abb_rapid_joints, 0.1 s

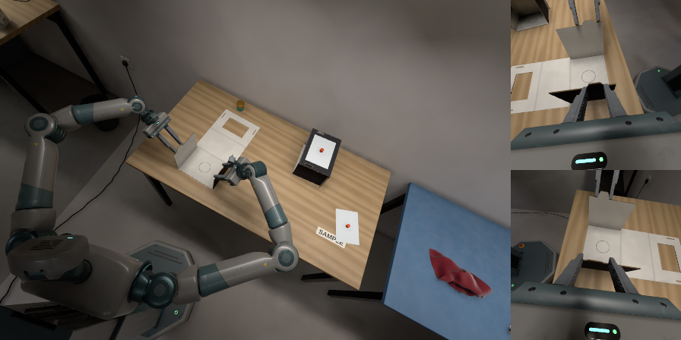R joints 93 63 -79 104 -62 69 -37, 603 -248 162, 15 63 -76, 98 -22 1, 62. L joints 104 27 -101 80 -43 64 -61, 659 0 154, -14 -63 -76, -97 22 0, 39. Torso joints 554. Base. Camera 146 -432 1214, 44 3 -90, 29 -95 11
T_ROB_R: MoveAbsJ [92.6,62.6,-78.9,104.0,-62.3,69.3,-37.3], vmax, fine, tool0;
T_ROB_R: g_MoveTo 61.8;
T_ROB_L: MoveAbsJ [104.1,27.0,-101.2,79.6,-42.5,64.4,-60.6], vmax, fine, tool0;
T_ROB_L: g_MoveTo 38.8;
Set_torso [553.7];
Set_base [0.0,0.0,0.0];

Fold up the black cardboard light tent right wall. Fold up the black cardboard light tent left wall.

T_ROB_R: MoveAbsJ [92.0,63.1,-76.6,98.9,-59.7,68.6,-40.7], vmax, fine, tool0;
T_ROB_L: MoveAbsJ [104.2,27.0,-101.5,79.8,-43.0,64.0,-60.3], vmax, fine, tool0;
T_ROB_L: g_MoveTo 30.6;
Set_base [0.2,-0.2,0.0];
